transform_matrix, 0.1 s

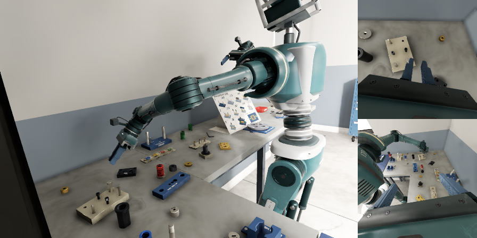R 358 -106 466, -5 90 -44, 99 11 11, 110. L 434 636 136, 18 64 -75, 95 -30 -2, 21. Base. Camera -282 925 461, 71 -66 -24, -69 -72 -8
right matrix: -0.150 0.988 -0.048 0.358 0.429 0.108 0.897 -0.106 0.891 0.114 -0.440 0.466; gripper: 0.110
left matrix: 0.236 0.955 0.180 0.434 0.710 -0.296 0.639 0.636 0.663 -0.023 -0.748 0.136; gripper: 0.021
base: 0.000 0.000 0.000

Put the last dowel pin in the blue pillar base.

left matrix: 0.141 0.984 0.106 0.400 0.713 -0.175 0.679 0.678 0.687 -0.020 -0.727 0.125
